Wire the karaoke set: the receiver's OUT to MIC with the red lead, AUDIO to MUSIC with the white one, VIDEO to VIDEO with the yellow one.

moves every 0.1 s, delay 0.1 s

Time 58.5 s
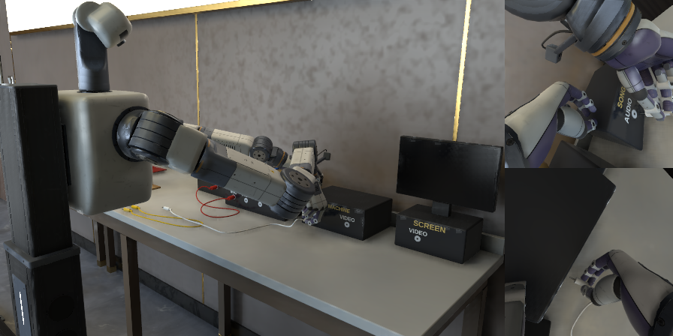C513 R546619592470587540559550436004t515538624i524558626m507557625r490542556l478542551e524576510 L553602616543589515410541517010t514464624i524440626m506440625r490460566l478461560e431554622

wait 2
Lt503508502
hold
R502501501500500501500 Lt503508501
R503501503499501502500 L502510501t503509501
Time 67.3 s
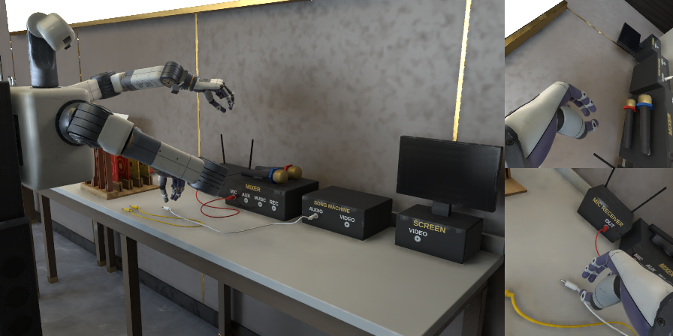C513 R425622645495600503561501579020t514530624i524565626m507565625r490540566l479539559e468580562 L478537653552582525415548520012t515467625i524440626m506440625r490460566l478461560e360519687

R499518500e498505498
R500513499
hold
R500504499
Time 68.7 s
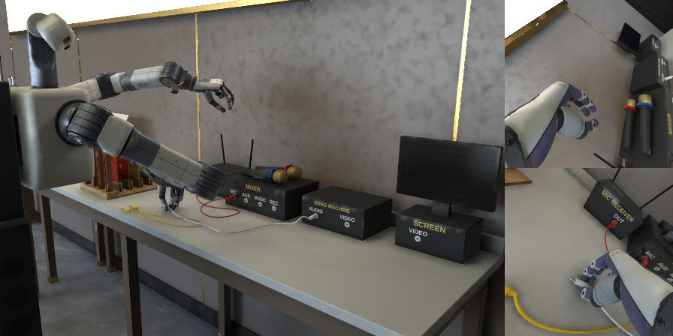C513 R424628646495600504561500579008t515534624i525557626m507559625r490540566l479539559e467582562 L478537653552582525415548520012t515467625i524440626m506440625r490460566l478461560e360519687

Rm500496500
Rm500495500
hold
Rt500502499i500498499m500501500
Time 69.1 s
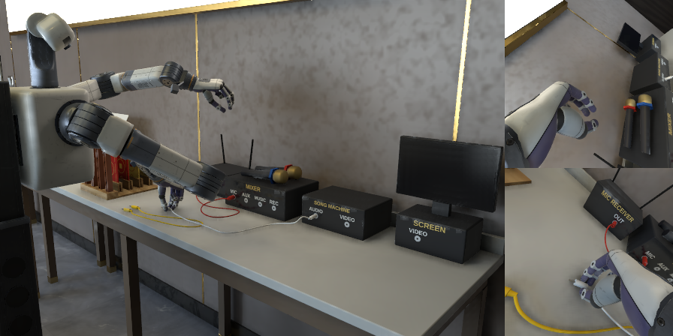C513 R424628646495600504561500579008t515532624i524556626m507555625r490540566l479539559e467582562 L478537653552582525415548520012t515467625i524440626m506440625r490460566l478461560e360519687

Rt500509498i499496499m499499499r500500499
Rt501515496i499493498m499496498r500500497l500500498
Rt501517495i499492497m499493497l501500497
Rt501514495r500500497
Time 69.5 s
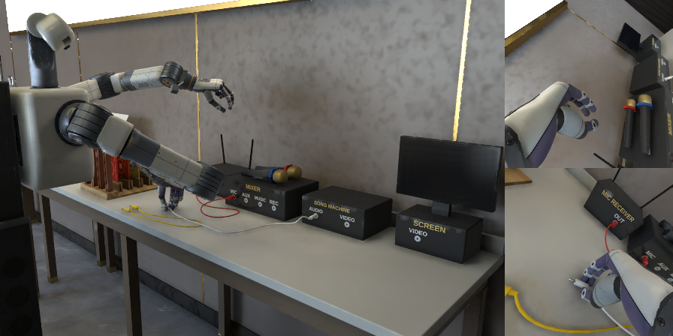C513 R424628646495600504561500579005t515535624i523556626m506555625r491540564l479539558e467582562 L477537653552582525415548520012t515467625i524440626m506440625r490460566l478461560e360519687

Rt502515495r500500497l501501497
Ri498492497
Rr499500497l500500498
Rr499500497l500500498
R500503499 L501501500
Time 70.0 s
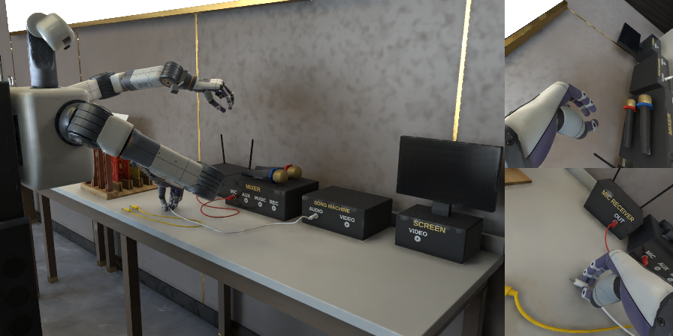C513 R424628646495600504561500579005t515535624i524555625m506555624r490540560l479539554e467582562 L478537653552582525415548520012t515467625i524440626m506440625r490460566l478461560e360519687

R500501500 L503507500
R501496500499501500500r500501498l500501498 L505514499
R503486499499505502500 L507520498
R506476497500510504500 L509523498
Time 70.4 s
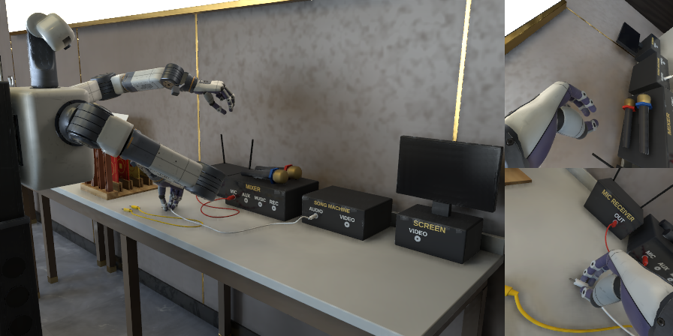C513 R424627646495600503562501578005t515535624i524555625m506555624r490540557l479540552e467581562 L479540653552582525415548520012t515467625i524440626m506440625r490460566l478461560e362522687

R512471493500515505500 L509525498
R518473490499517505500r500502499l500501499e506491496 L509525498
R521481489499518506500e506492493 L509525498
R523490490499518506500 L510526498
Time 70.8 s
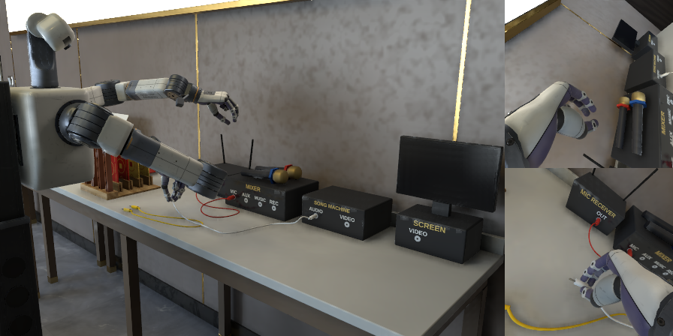C513 R429616643488599504577506564005t515535624i524555625m506555624r490542556l478541551e469578560 L483550652552582525415548520012t515467625i524440626m506440625r490460566l478461560e365528686

R526498489499518506500 L509526497
R529501488499518506500 L509526497e507515496
R531502487499519506500 L509525498e508514495
R531503487499518506500 L509524498e508516495
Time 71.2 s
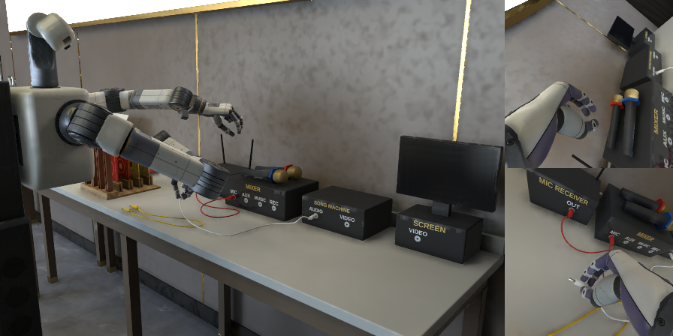C513 R440615638481598507590514542005t515535624i524555625m506555624r490543556l478542551e471579553 L486561651552582525414548520012t515467625i524440626m506440625r490460566l478461560e368535684

R531503487499518506500 L509525498e507516495
R531503487499518506500 L509526498
R530503487499518506500 L510526498
R531502487499518506500 L510524497
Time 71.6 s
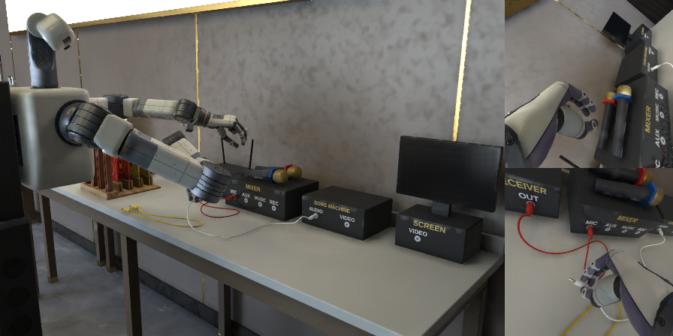C513 R452616633475596512596523518005t515535624i524555625m506555624r490543556l478542551e472579546 L490571650552582525414548520012t515467625i524440626m506440625r490460566l478461560e371542681

R531503486499518506500e503495484 L509526498
R530503487499518506500 L508525497
R531502487499519506500 L509525498
R530503487499518506500 L509525498
